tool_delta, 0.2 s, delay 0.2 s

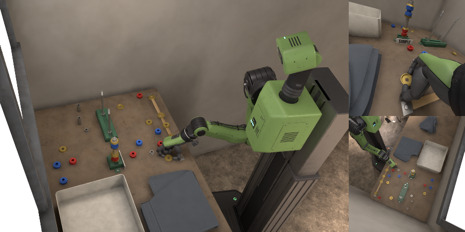R 118 1312 951, -7 95 -30, -98 0 20, 21, tips 16 20 106, 17 68 107, 6 44 72, -10 40 64. Base. Camera 2109, 8 73 68, 99 -11 0

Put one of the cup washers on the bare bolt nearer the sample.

R514523473497503502497t500502500i500498500m500500496r500501497 B500500500
